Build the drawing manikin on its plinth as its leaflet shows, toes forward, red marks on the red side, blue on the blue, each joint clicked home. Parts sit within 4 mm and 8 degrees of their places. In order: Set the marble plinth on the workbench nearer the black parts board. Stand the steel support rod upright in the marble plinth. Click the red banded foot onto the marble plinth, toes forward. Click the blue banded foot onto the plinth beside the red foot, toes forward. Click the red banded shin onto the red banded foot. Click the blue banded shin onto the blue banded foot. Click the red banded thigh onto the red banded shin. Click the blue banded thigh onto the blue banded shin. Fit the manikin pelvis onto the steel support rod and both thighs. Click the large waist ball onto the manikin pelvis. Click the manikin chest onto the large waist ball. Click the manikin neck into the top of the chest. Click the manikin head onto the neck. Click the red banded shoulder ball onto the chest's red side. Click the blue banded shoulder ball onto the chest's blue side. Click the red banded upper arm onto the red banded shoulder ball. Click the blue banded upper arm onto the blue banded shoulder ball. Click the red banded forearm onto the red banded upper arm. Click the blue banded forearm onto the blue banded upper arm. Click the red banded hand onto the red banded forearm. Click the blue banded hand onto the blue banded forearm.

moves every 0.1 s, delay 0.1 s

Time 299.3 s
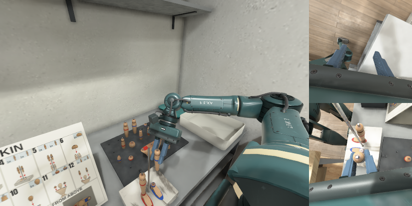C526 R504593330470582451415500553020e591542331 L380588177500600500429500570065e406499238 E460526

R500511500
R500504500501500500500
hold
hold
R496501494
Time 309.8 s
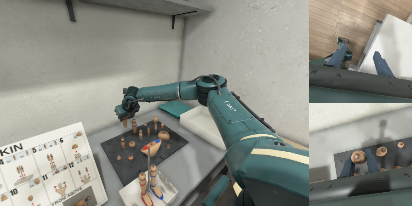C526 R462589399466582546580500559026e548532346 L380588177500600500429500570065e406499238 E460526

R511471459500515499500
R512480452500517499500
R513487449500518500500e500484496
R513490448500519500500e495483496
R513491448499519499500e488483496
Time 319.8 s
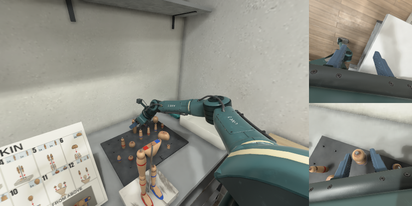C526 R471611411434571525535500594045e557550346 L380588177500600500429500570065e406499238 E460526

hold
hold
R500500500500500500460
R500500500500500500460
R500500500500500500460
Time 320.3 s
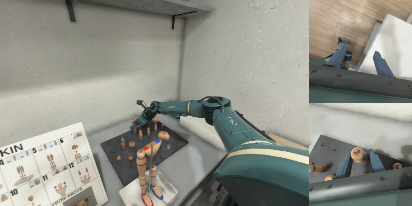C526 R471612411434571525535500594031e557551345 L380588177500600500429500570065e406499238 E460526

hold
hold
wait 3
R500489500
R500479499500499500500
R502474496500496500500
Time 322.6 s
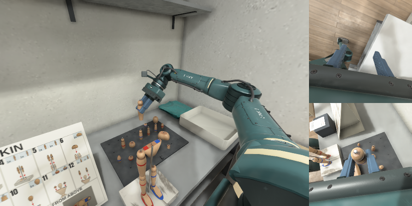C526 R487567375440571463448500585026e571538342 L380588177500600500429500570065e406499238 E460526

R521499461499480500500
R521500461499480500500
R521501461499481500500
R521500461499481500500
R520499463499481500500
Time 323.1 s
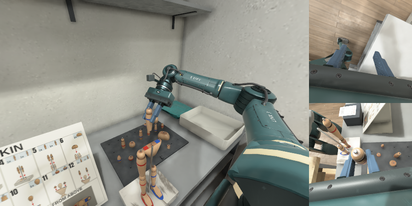C526 R498566354457571444421500561026e579539338 L380588177500600500429500570065e406499238 E460526

R518501466500483500500
R514504475500487500500
R510507483499491500500
R505513492
R502517497500499500500e502500498
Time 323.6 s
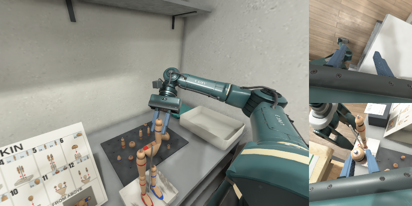C526 R506568338473571435407500538026e584540335 L380588177500600500429500570065e406499238 E460526

R500512500
hold
R500500500
hold
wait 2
R497501493
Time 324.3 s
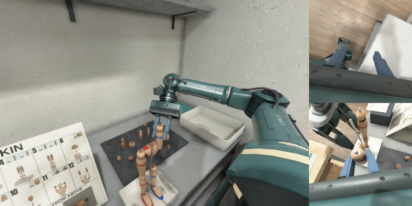C526 R507573337474571434407500537026e585541335 L380588177500600500429500570065e406499238 E460526

R494502484
R491502475
R490502471
R491503473500500500500
R493503480
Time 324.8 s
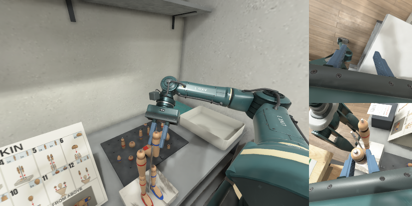C526 R503574328474571435407500537026e586541334 L380588177500600500429500570065e406499238 E460526

R496503489500500500500
R498504495
R499506498
R500506500
R500504500
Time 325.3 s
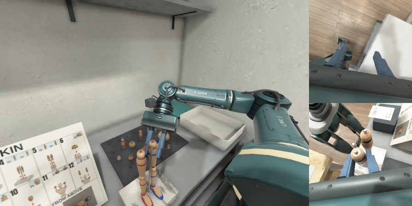C526 R501576322474571435407500537026e586542334 L380588177500600500429500570065e406499238 E460526

hold
hold
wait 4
R500499500
hold
hold
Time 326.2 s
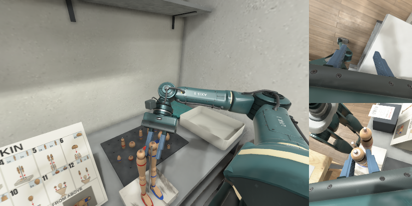C526 R501577322474571435407500537026e586542334 L380588177500600500429500570065e406499238 E460526

hold
R500504500
R500508500
R500510500
R500511501
R500511501501500499500
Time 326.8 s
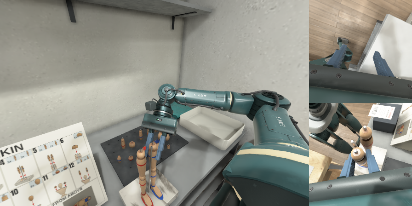C526 R501578322474571434407499537027e586542335 L380588177500600500429500570065e406499238 E460526

hold
hold
R501506500
R501502500
R500498500
R500496500
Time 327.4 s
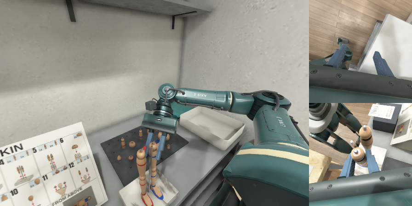C526 R501578322474571435407499536026e586542334 L380588177500600500429500570065e406499238 E460526

R500495500
hold
hold
R500495500499500500511
hold
hold
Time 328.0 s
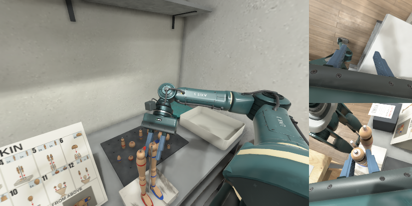C526 R501577321474571435407499536029e586542334 L380588177500600500429500570065e406499238 E460526

hold
hold
hold
hold
hold
R504497509
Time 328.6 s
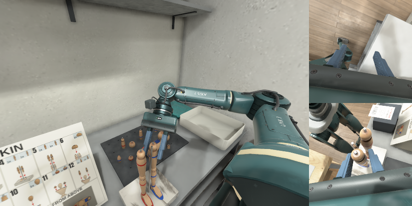C526 R501577322474571435407500536037e586542334 L380588177500600500429500570065e406499238 E460526

R507493519500501500500
R509493528501503499500
R509496534503506499500
R507501536504511498500
R505506535505514497500
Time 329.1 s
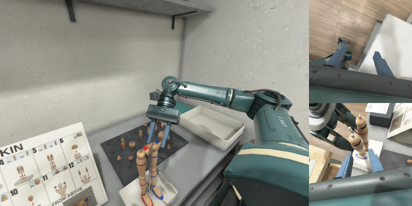C526 R505574335470573439410500543037e587542333 L380588177500600500429500570065e406499238 E460526

R505509536505516497500
R505509538506518496500
R505509539506518495500
R505509539506518495500
R506510539505518495500e499497499
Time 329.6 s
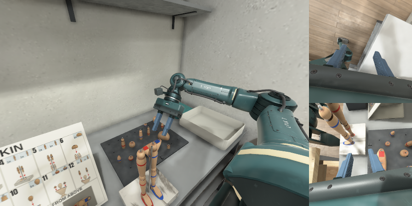C526 R507578353460580455425501567037e588542333 L380588177500600500429500570065e406499238 E460526

R506509538505518495500e498495500
R506508537505517495500
R506508534504515495500
R504506526503512496500
R503504518502508497500
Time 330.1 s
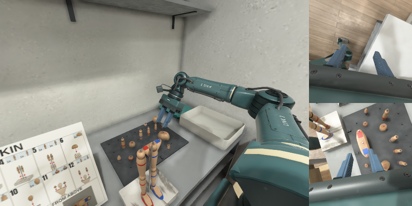C526 R511583374457587475451500587037e587540334 L380588177500600500429500570065e406499238 E460526

R502502509501504499500
hold
hold
hold
R500501500 L500501500
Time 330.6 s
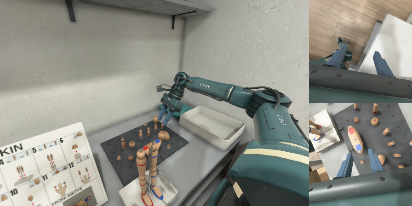C526 R512584379457588480458500591037e586540334 L380588177500600500429500570065e406499238 E460526

R500505500e500505500 L500505500e500505500
R500513500e500513500 L500513500e500513500
R500521500e500519500 L500520500e500519500
R500525500e500521500 L500524500e498522499
R500523500e500521500 L500524500e498522499
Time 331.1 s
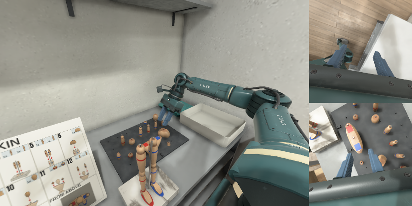C526 R512585379457588480458500591037e586539334 L380589177500600500429500570065e406498238 E460526

R500522500e500521500 L500522500e499521500
R500520500e500521500 L500520500e500520500
R500514500e500518500 L500514501e503517501
R500506500e500512500 L500507500e504511501
R500501500 L500501500
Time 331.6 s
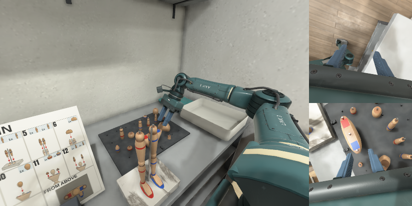C526 R512584379457588480458500591037e586540334 L380588177500600500429500570065e406498238 E460526

hold
hold
hold
E500498
E500489
E500477
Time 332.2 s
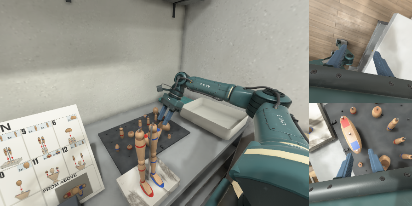C526 R512584379457588480458500591037e586540334 L380588177500600500429500570065e406498238 E460526

E500473
hold
hold
hold
hold
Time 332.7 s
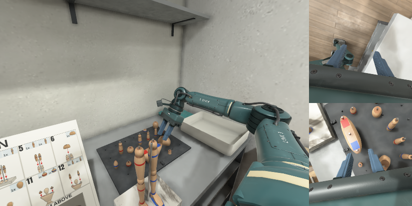C520 R512586378457588480457500590037e586542334 L380590176500600500429500570065e406501237 E460520

hold
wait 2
R500497504500504499500
R501494508501508497500
R502492513502511495500
R503493516502514494519
